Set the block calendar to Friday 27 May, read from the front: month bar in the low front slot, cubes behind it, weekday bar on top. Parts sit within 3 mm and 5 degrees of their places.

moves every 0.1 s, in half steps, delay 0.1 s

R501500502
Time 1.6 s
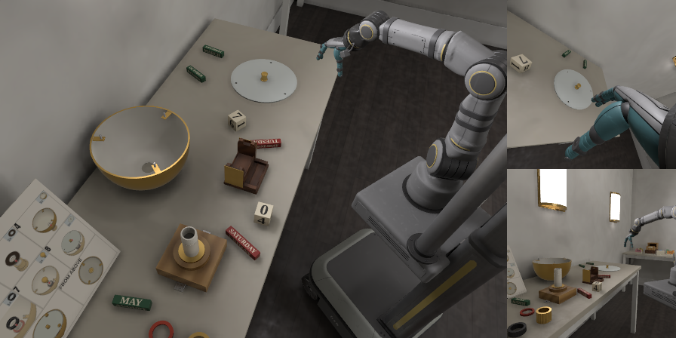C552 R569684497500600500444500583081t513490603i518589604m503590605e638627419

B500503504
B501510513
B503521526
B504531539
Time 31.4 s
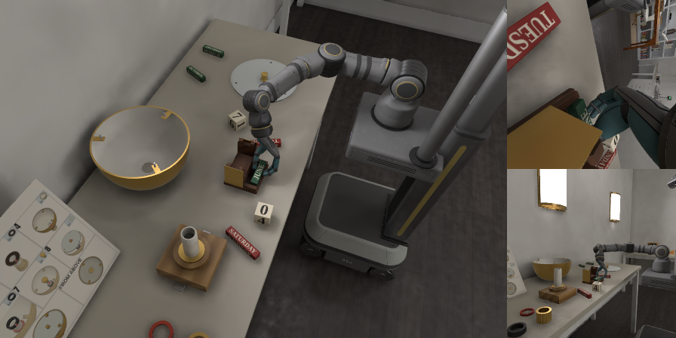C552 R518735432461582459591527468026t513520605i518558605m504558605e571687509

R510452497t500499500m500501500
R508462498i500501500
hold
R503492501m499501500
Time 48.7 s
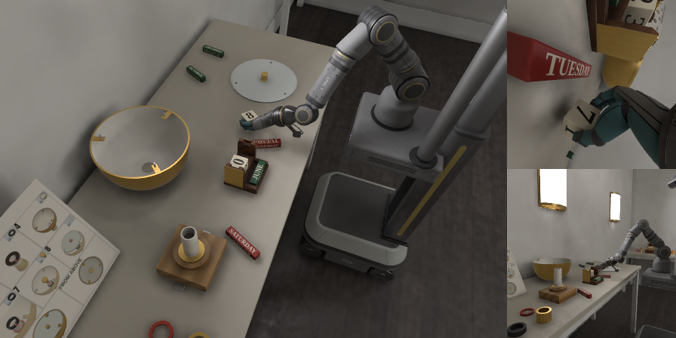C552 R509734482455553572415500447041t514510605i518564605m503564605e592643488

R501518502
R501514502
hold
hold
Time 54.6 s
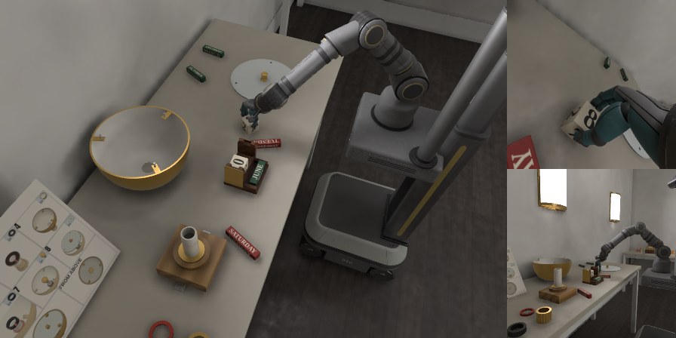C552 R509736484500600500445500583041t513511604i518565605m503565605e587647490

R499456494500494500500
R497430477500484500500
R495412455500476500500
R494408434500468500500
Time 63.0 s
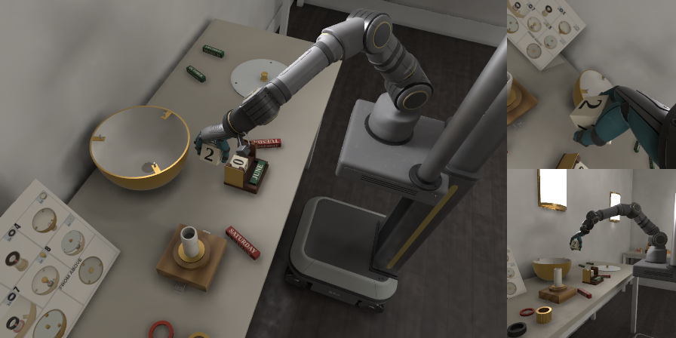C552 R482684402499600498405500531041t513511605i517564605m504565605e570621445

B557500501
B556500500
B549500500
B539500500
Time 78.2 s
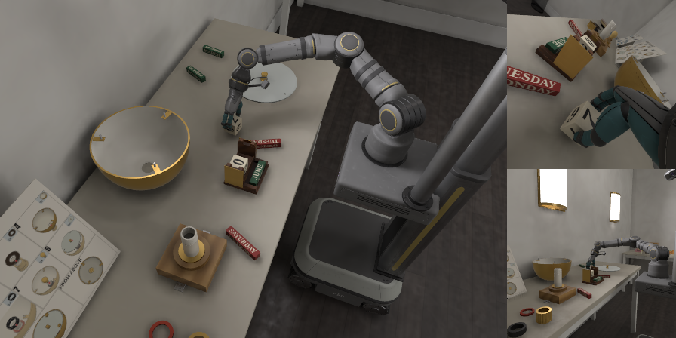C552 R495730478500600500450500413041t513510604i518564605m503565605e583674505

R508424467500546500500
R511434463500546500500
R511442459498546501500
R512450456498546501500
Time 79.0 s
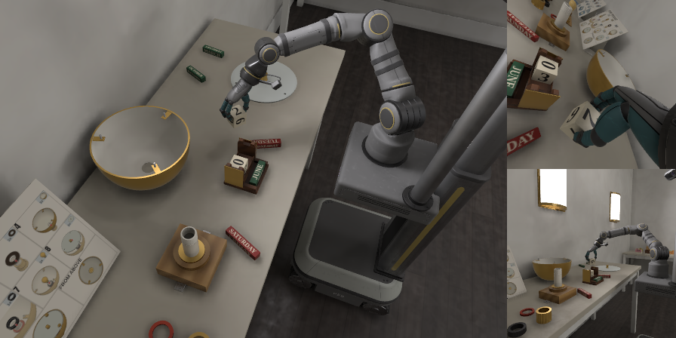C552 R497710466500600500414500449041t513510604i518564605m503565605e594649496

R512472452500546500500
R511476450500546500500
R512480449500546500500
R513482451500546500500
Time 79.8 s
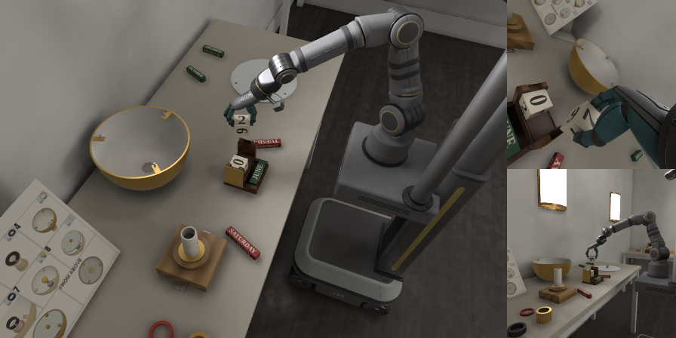C552 R502703449501600500400501500041t513510604i518564605m503565605e600631467

R511518454499546503500
R507528465499538503500
R504532478499530503500
R504524489500518500500
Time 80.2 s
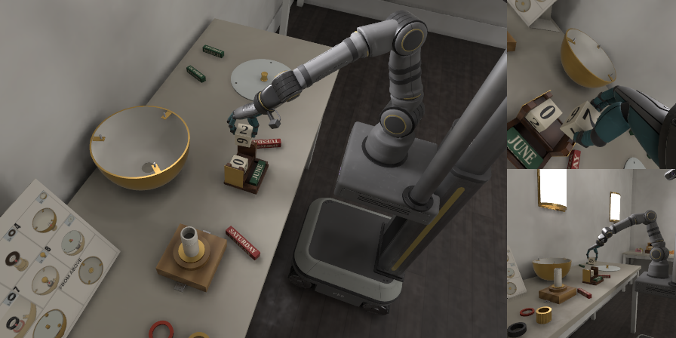C552 R503705441500600500403500526041t513510604i518564605m503564605e599630460

hold
R500504500
hold
hold
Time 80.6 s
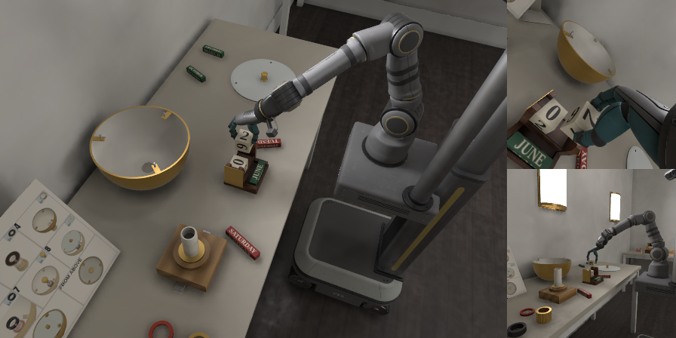C552 R504708439500600500406500533041t513510604i518564605m503564605e597631460

hold
hold
R499512503500502500500
R499522503
R499526503
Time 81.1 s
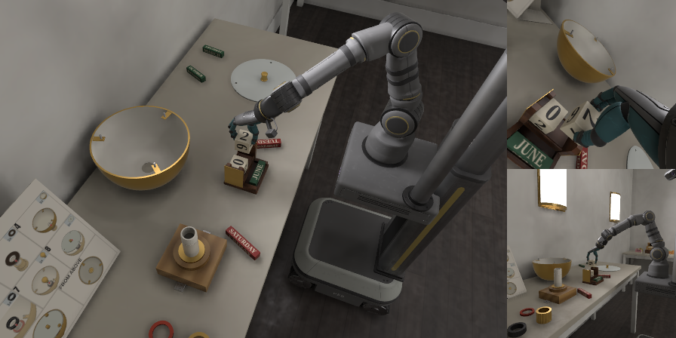C552 R504710439500600500406500534041t513510604i518564605m503564605e596631460

R500520504
R500512504
R500508504
R502512504
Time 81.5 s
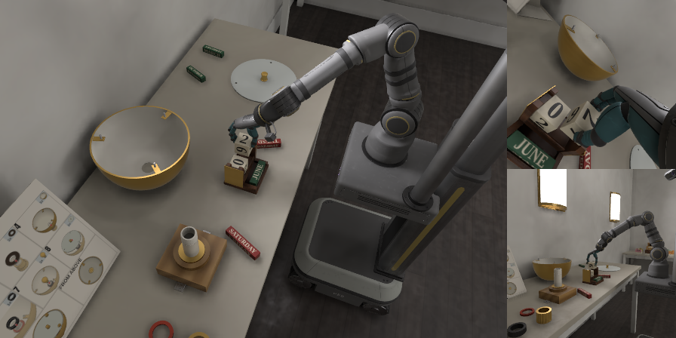C552 R503713440500600500406500534041t513510604i518564605m503564605e595632460

R502518504
R501534502
R498546501
R498552501
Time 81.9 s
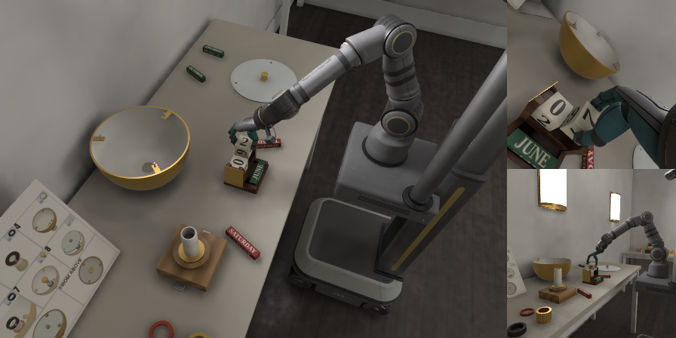C552 R504718440500600500406500534041t513510604i518564605m503564605e592633461

R500550500e473516509
R501538502
R501526502
R501514502
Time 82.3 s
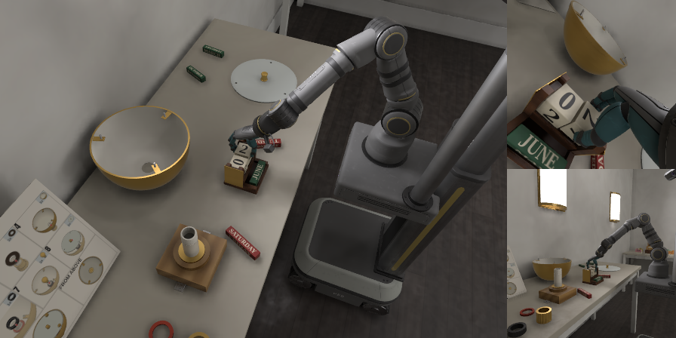C552 R503725440500600500406500534041t513510604i518564605m503564605e589635461

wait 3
Rt500511499i500493499m500496499
R498502501t500504500i500498500m500499500
Rt500499500i500501500m500501500
R501498502t500499500i500501500
R501488502t500499500i500502500m500502500
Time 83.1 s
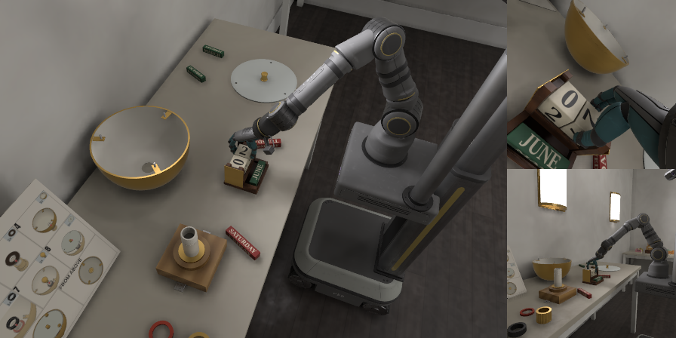C552 R503726440500600500406500534043t513509604i518564605m503565605e588636462

R501476502t500498500i500502500m500503500
R500456500t500495500i500507500m500507500
R500444500t500494500i500509500m500509500
R501452502t500496500
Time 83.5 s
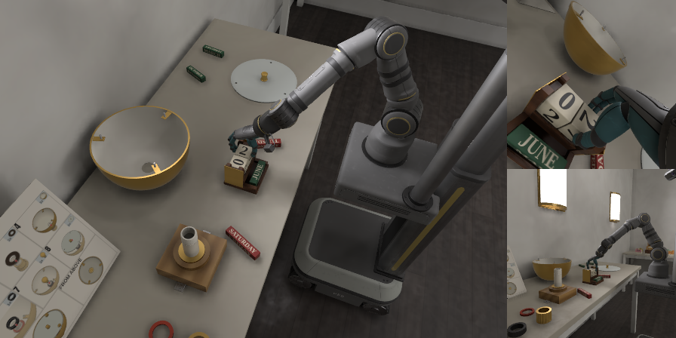C552 R504723440500600500406500534049t513506604i518568605m503569605e590635461

R501472502
hold
Ri500501500
hold
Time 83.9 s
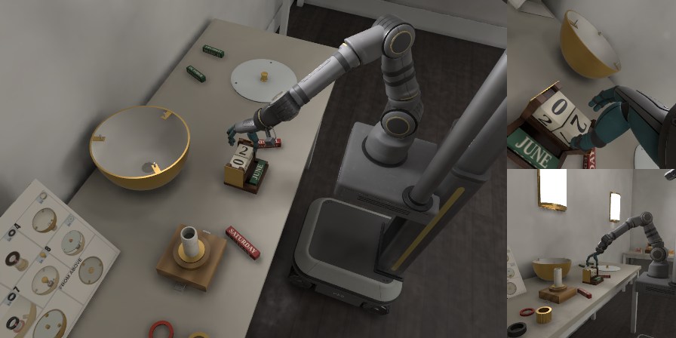C552 R504717440500600500406500534060t513502604i518575605m503576605e593633461

Rt500501500
hold
hold
R499500503
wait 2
R499484489502494499500t500506500i500494500m500494500
R499468471505486497500t500511500m500489500
R501462444512474496500t500505500i500494500m500493500
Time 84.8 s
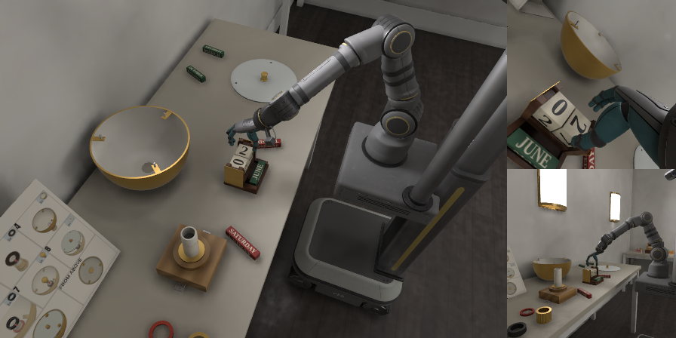C552 R503716439501600501406500533054t513506604i518573605m503573605e593633461

R503468420516464496500t500504500i500495500m500495500
R503480407519458497500t500501500i500499500m500499500
R503490400519456497500t500506500i500497500m500498500
R503500400520456499500t500503500i500497500
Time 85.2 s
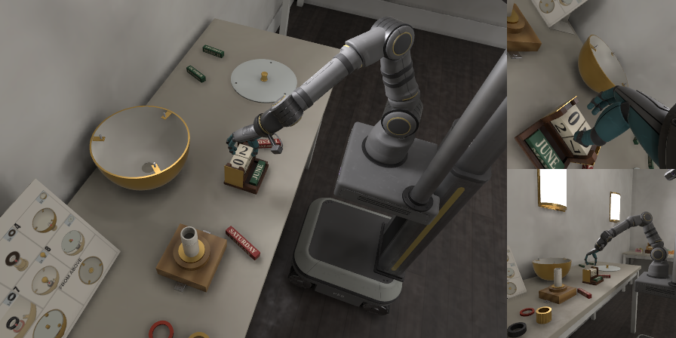C552 R504711426501599510401500513043t513511604i518568605m503566605e592633459

R505506399520454499500t500504500i500496500m500498500
R506512401519454502500t500499500i500498500m500499500
R504516402520454504500t500499500e457526477
R504522402518456504500t500499500
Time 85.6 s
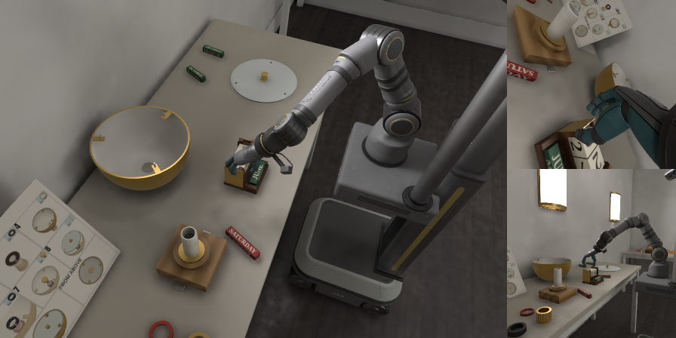C552 R504713408496597523401500484038t513514605i518564605m503565605e584637455

R505526403519456506500
R506528405517456507500
R506532405518454509500
R505538408518454509500
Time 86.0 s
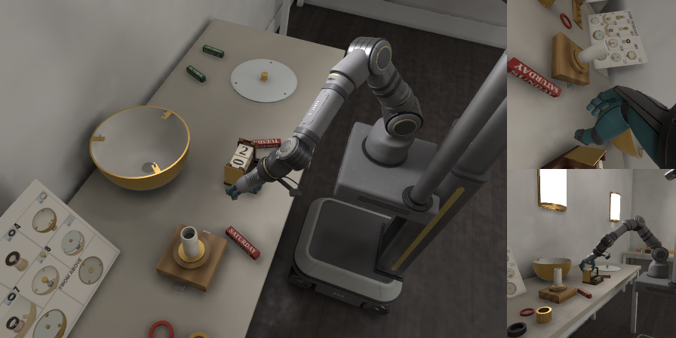C552 R505716394488594531407500462038t513514605i518564605m503565605e579641451

R505544408516454510500
R507556411517456512500
R506564419515456513500
R507566438512464510500
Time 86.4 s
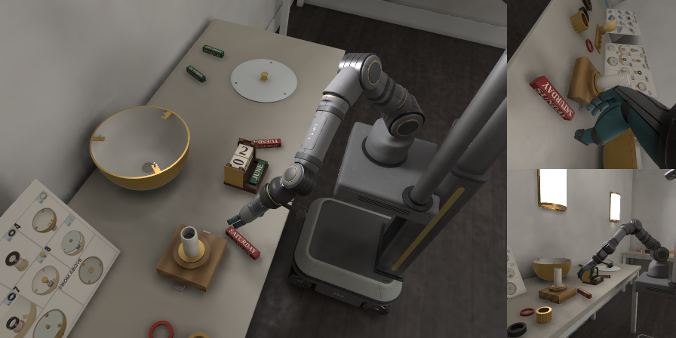C552 R505724378474590535420500440038t513514605i518564605m503565605e574647443

R504560460508472507500
R504542480
R501522493502492504500
Re495506503
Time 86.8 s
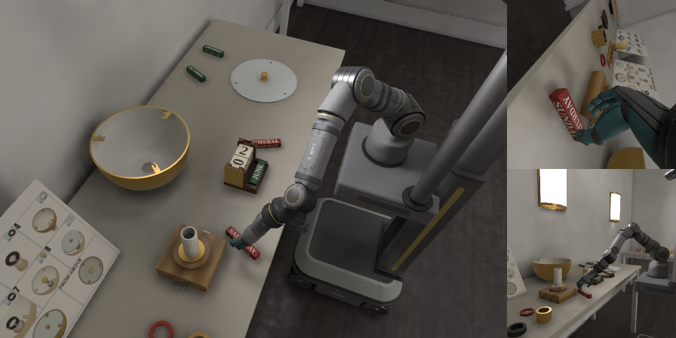C552 R506734371465587535430501428038t513514605i518564605m503565605e570653437

hold
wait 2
R501498502
hold
hold
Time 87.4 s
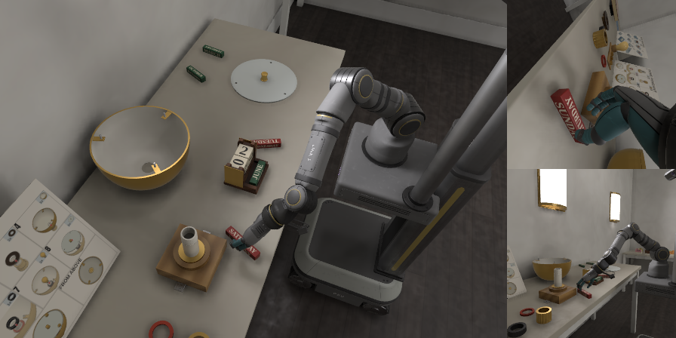C552 R506734371464586535431500428038t513514605i518564605m503565605e569654437

R501496502
hold
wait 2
R501514502t500503500i500498500m500497500
R501530502t500505500i500495500m500495500
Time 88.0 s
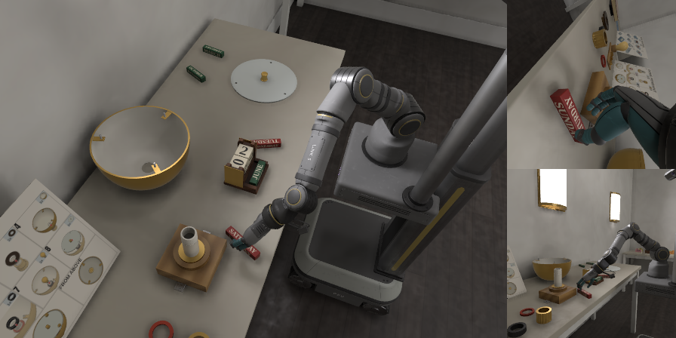C552 R506734371464586535431500428038t513514605i518564605m503565605e570653437

R501536502t500505500m500495500
R499532503t500505500i500495500m500495500
R499520503t500504500i500495500m500495500
R499512503t500504500i500495500m500495500
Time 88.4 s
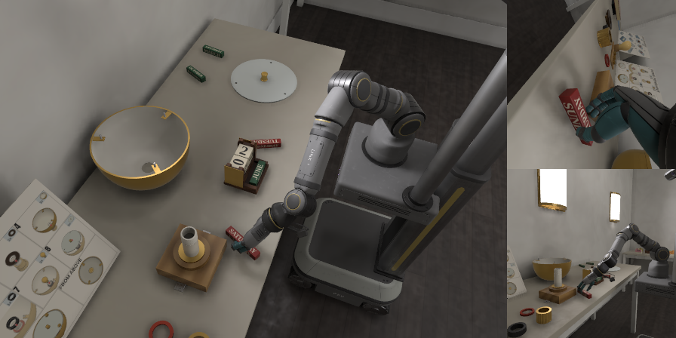C552 R506739371464586535431500428028t513519605i518559605m503559605e568656436

Rt500504500i500495500m500495500
Rt500505500i500495500m500495500
Rt499500500i500495500m500499500
Rt500504499i500498499m500499499
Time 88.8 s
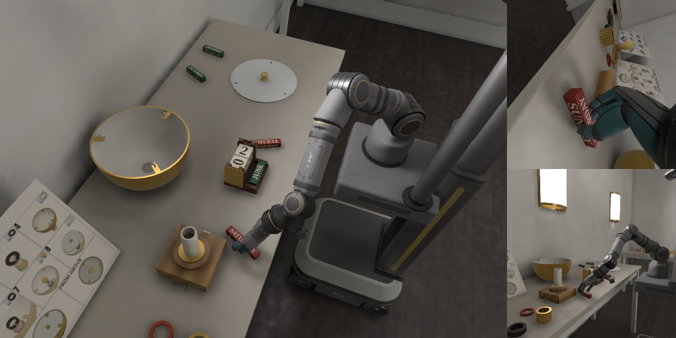C552 R506740371464586535431500428019t513522605i518554606m503554606e568656436

Rt501510497i500496498m500497498
Rt502515495i499493497m500496498
Rt501514496
R501492502i499491497m500495498
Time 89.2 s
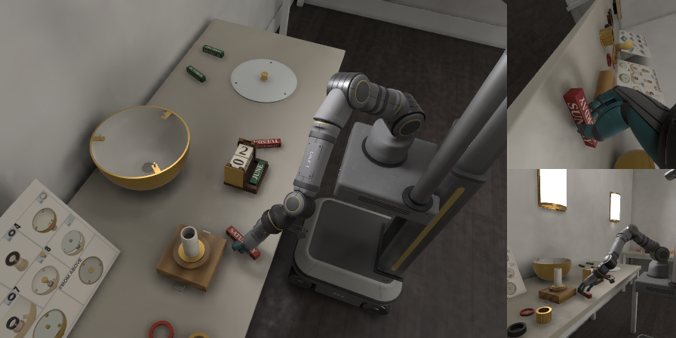C552 R506740371464586535431500428018t513523604i518554605m503554605e568656436

R501472502498494501500
R500448504498486501500
R501422515499474498500
R501404524499462498500
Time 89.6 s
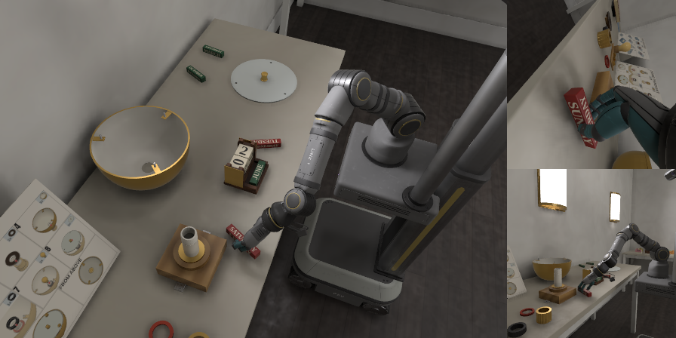C552 R506737371463587533433500426017t513524604i517553605m503554605e569654437

R501400538499454498500
R500406545500452500500e533454584
R499418552500450500500
R498428555500450500500
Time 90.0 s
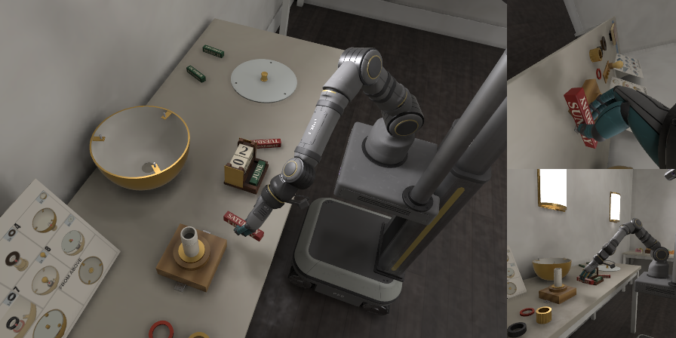C552 R506722376457587524452500412017t513524604i517553605m503553605e575645449

R496436560499450498500
R497442562499450498500
R497448564497450499500
R496452567497450499500
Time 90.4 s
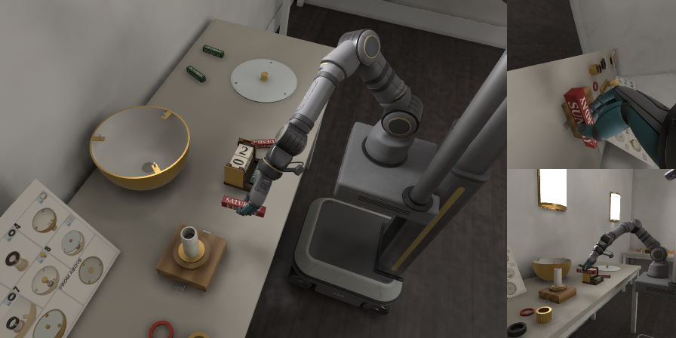C552 R505711385452587511478501402017t513524604i517553605m503553605e575646466

R496456567497450499500
R495460570499448498500
R495466570499448498500
R496474572499448498500
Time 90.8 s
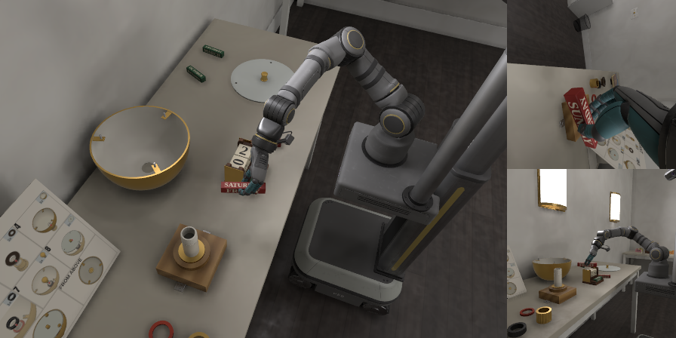C552 R505703395451587497507500400017t513524604i517553605m503553605e572658483

R497480571500450500500
R497482571500450500500
R497486569500450500500
R495490570501450497500e482546500
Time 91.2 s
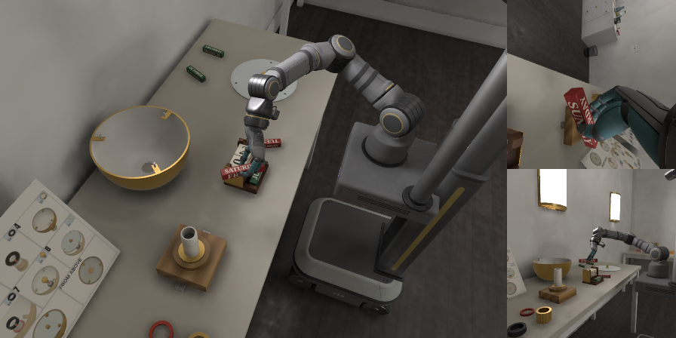C552 R504699407455587481539500408017t513524604i517553605m503553605e570671491

R495494570501450497500
R497498569501450497500
R497504569502450499500
R496510567502450499500
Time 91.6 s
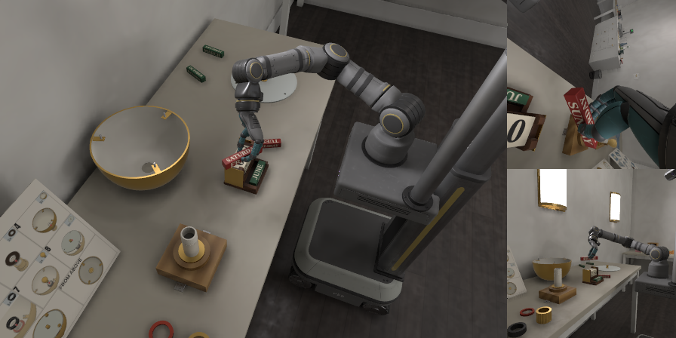C552 R504698417462588471560500420017t513524604i517553605m503553605e567676490

R494518568502450499500
R495526565502450499500t499513497
R496540563502450499500
R496552555502450499500
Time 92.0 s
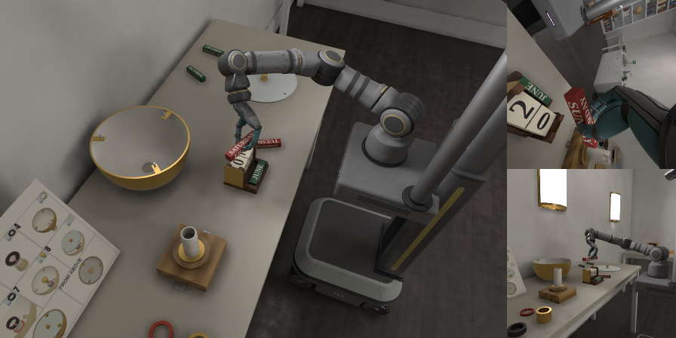C552 R503701428472588461581500441017t513523604i517553605m503553605e564679486

R496560540502458499500
R497558526502468499500
R499540512
hold
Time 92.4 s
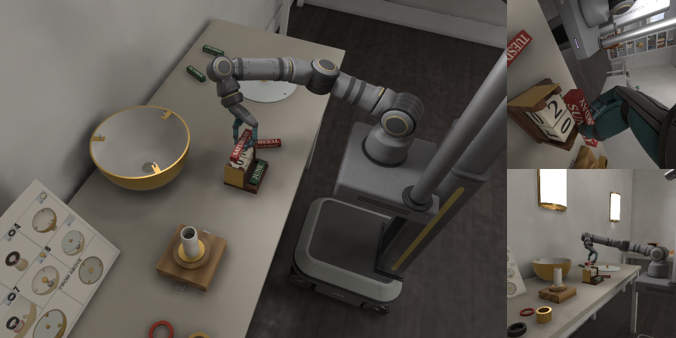C552 R503710435483588456593499463017t511523605i517553605m503554605e560682480

hold
Rt502514496i500492498
hold
R501498502
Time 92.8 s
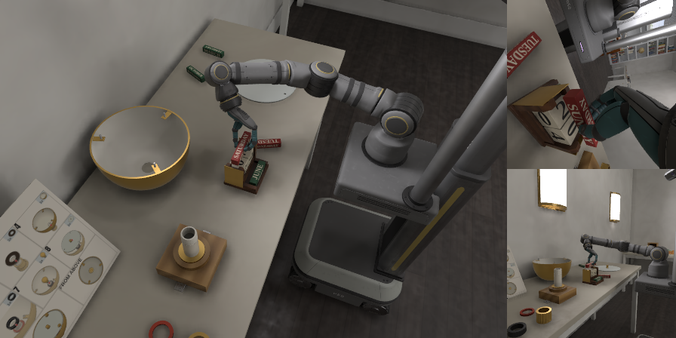C552 R503712436485588456594499466017t511523605i517553605m503554605e559683479

R501506502503500501500
R503518501506502504500
R502524499509502504500
R501520497508502503500
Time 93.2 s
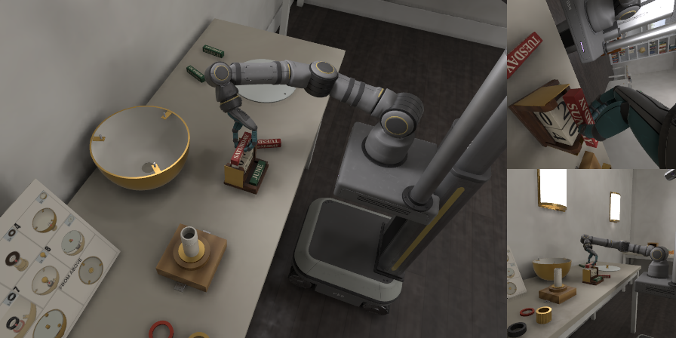C552 R503714436484589457594500466017t512523604i518553605m503554605e560683479

hold
R499506498
R500506500498500501500
R501508502493500504500
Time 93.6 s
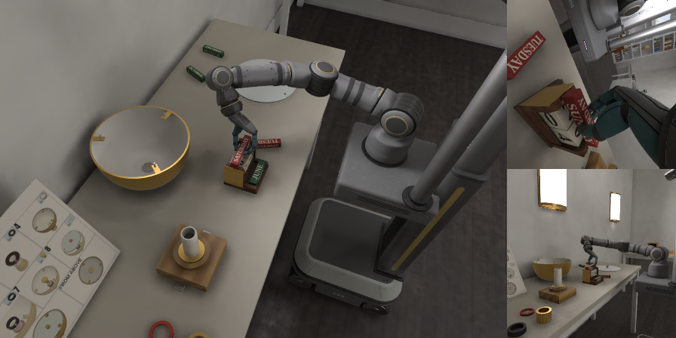C552 R503716435483590460594503465017t512523604i518553605m503554605e560684480

R502510504488500504500
R503510505488500504500
R502508504
hold
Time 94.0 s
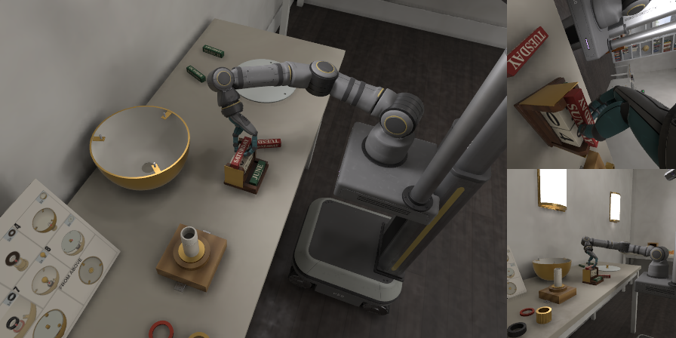C552 R503718435481588456594503465017t512523604i518553605m503554605e561685483

R501502502498500501500
hold
hold
hold
